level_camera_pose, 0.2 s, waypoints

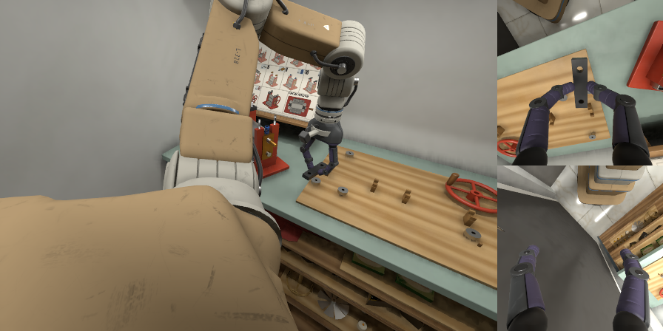R 347 180 -248, 0 100 0, -17 0 99, 126, tips 0 -74 146, 0 74 147. L 186 363 481, 1 100 0, -64 0 77, 16, tips 0 17 145, 0 -15 145. Base. Head 80 36. Camera 478, 0 59 81, 100 0 0
R587545188500600500483500599126t500500500i500500500 L546591370501600500436500577016t500500500i500500500 B500500500 E500500

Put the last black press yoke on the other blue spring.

L542580374500600500438500578002t500486494i500521490
